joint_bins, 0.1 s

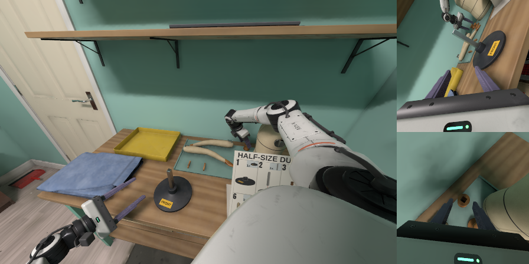R joints 86 67 -121 48 -102 68 106, 371 -770 63, -23 -49 -84, -91 42 0, 62. L joints 47 12 -69 53 -33 41 -159, 549 -133 85, 16 -98 -15, -61 2 -79, 75. Torso joints 386. Base. Head -47 33. Camera 131 -65 595, 57 -61 -55, -73 -68 0

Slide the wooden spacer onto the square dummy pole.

122 126 129 122 132 123 126 123 128 128 128 128 128 128 128 150 128 128 128 128 128 128
